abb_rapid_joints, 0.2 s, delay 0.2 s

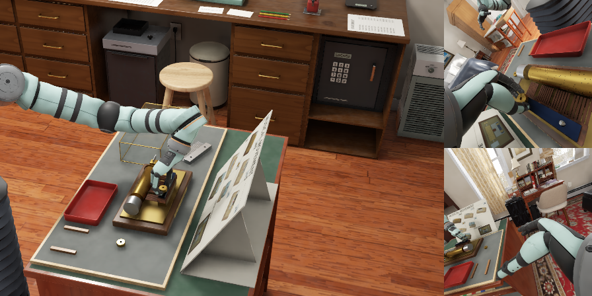R joints 14 54 2 136 -120 61 -125, 412 -135 1013, -5 91 -41, 99 1 -11, 81, tips 13 -10 103, 18 89 104, 3 90 105. L joints 48 51 -2 68 141 -142 -26, 519 398 899, 0 0 -100, 6 100 0, 19, tips 12 -23 105, 18 -55 106, 4 -55 105. Torso joints 209. Base. Camera 1328 -485 1894, -46 67 -58, 81 59 4
T_ROB_R: MoveAbsJ [14.4,54.2,2.0,136.1,-119.6,61.4,-125.0], vmax, fine, tool0;
T_ROB_R: g_MoveTo 80.6;
T_ROB_R: Set_thumb [12.6,-10.3,103.3];
T_ROB_R: Set_index [17.8,89.0,104.3];
T_ROB_R: Set_middle [3.4,89.6,105.3];
T_ROB_L: MoveAbsJ [48.0,51.1,-1.6,67.7,140.5,-142.4,-26.5], vmax, fine, tool0;
T_ROB_L: g_MoveTo 19.5;
T_ROB_L: Set_thumb [12.4,-22.9,105.3];
T_ROB_L: Set_index [17.9,-54.5,105.9];
T_ROB_L: Set_middle [3.7,-55.3,105.3];
Set_torso [208.9];
Set_base [0.0,0.0,0.0];

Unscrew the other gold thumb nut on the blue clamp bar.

T_ROB_R: MoveAbsJ [14.3,54.2,2.0,136.2,-119.7,61.4,-124.9], vmax, fine, tool0;
T_ROB_L: MoveAbsJ [43.3,50.3,3.4,74.1,131.8,-133.4,-21.2], vmax, fine, tool0;
T_ROB_L: g_MoveTo 3.7;
T_ROB_L: Set_thumb [13.2,-29.6,103.4];
T_ROB_L: Set_index [17.1,-50.7,104.8];
T_ROB_L: Set_middle [3.7,-52.3,104.5];
